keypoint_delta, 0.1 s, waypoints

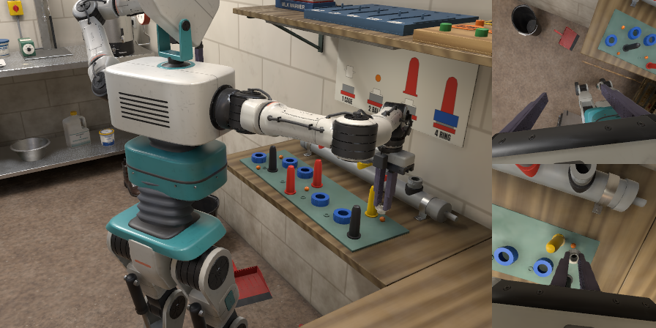R 372 642 1126, 0 100 0, 62 0 -79, 20. L -218 393 1567, 0 100 0, 85 0 -53, 128. Base. Camera 718, 0 42 91, 100 1 0

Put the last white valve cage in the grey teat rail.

R601437589503500496497499504 L500501500 B500500500
